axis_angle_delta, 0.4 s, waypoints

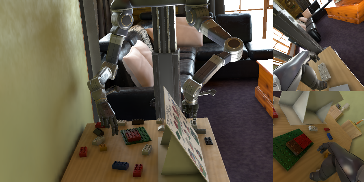R 523 -196 56, 0 1 -100, 80 60 0, 77, tips 15 1 124, 24 93 125, 6 92 125, -10 40 65, -21 39 59. L 350 194 46, -1 -1 -100, 99 16 -1, 76, tips 15 -1 124, 24 -92 125, 7 -92 125, -10 -40 66, -22 -39 60. Base. Camera 2009 310 777, -92 -22 -32, -21 97 -8

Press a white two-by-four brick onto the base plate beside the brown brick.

right position: 2.2 -3.7 0.1; rotation: 0.00 0.00 -1.00 33.9; thumb: 0.0 0.0 0.0; index: 0.0 0.0 0.0; middle: 0.0 0.0 0.0; ring: 0.0 0.0 -0.1; little: 0.0 0.0 0.0
left position: 0.0 0.0 -0.1; rotation: 0.35 -0.36 0.86 0.2; thumb: 0.0 0.0 0.0; index: 0.0 0.0 0.0; middle: 0.0 0.0 0.0; ring: 0.0 0.0 0.0; little: 0.0 0.0 -0.1
base: 0.0 0.0 0.0
